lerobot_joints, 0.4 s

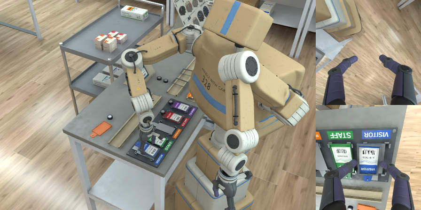R joints 82 12 -110 91 -72 -4 143, 332 -153 40, -9 -6 -99, 89 44 -11, 56, tips 0 -37 146, 0 35 146. L joints 139 -17 146 126 36 19 73, 324 333 226, 0 0 -100, 22 98 0, 53, tips 0 35 146, 0 -35 147. Torso joints 620. Base. Camera 822 740 1204, -39 -64 -66, -85 52 0
{"right_j1.pos": 82.1, "right_j2.pos": 11.7, "right_j3.pos": -110.3, "right_j4.pos": 90.5, "right_j5.pos": -72.4, "right_j6.pos": -3.8, "right_j7.pos": 142.6, "right_grip.pos": 44, "right_thumb_x.pos": 0.0, "right_thumb_y.pos": -36.6, "right_thumb_z.pos": 146.1, "right_index_x.pos": 0.0, "right_index_y.pos": 35.5, "right_index_z.pos": 146.4, "left_j1.pos": 139.1, "left_j2.pos": -17.2, "left_j3.pos": 146.0, "left_j4.pos": 126.1, "left_j5.pos": 35.9, "left_j6.pos": 19.2, "left_j7.pos": 73.0, "left_grip.pos": 42, "left_thumb_x.pos": 0.0, "left_thumb_y.pos": 35.3, "left_thumb_z.pos": 145.9, "left_index_x.pos": 0.0, "left_index_y.pos": -34.6, "left_index_z.pos": 146.7, "t1.pos": 619.5, "forward.pos": 0.0, "left.pos": 0.0, "turn_left.pos": 0.0}

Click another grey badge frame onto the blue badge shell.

{"right_j1.pos": 82.1, "right_j2.pos": 11.8, "right_j3.pos": -110.3, "right_j4.pos": 90.7, "right_j5.pos": -72.4, "right_j6.pos": -3.9, "right_j7.pos": 142.6, "right_grip.pos": 25, "right_thumb_x.pos": 0.0, "right_thumb_y.pos": -24.6, "right_thumb_z.pos": 146.1, "right_index_x.pos": 0.0, "right_index_y.pos": 23.5, "right_index_z.pos": 146.4, "left_j1.pos": 139.1, "left_j2.pos": -17.2, "left_j3.pos": 146.0, "left_j4.pos": 126.1, "left_j5.pos": 35.9, "left_j6.pos": 19.2, "left_j7.pos": 73.0, "left_grip.pos": 42, "left_thumb_x.pos": 0.0, "left_thumb_y.pos": 35.3, "left_thumb_z.pos": 146.0, "left_index_x.pos": 0.0, "left_index_y.pos": -35.3, "left_index_z.pos": 146.8, "t1.pos": 619.5, "forward.pos": 0.1, "left.pos": 0.2, "turn_left.pos": 0.0}
